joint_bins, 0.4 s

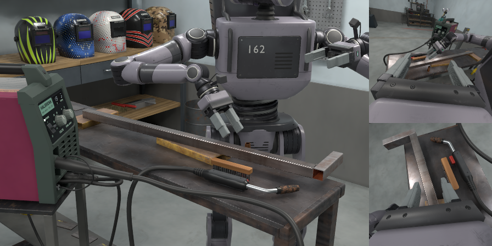R joints 59 63 -65 125 -118 54 22, 460 -177 111, 53 46 -72, 66 -75 0, 52. L joints 32 53 -13 139 -85 50 -9, 361 107 299, 35 -92 -19, -93 -35 -2, 94. Torso joints 417. Camera 1761 -394 568, -95 6 -31, 6 100 0

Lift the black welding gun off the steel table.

127 121 131 48 211 108 1 142 128 128 128 128 128 128 128 255 128
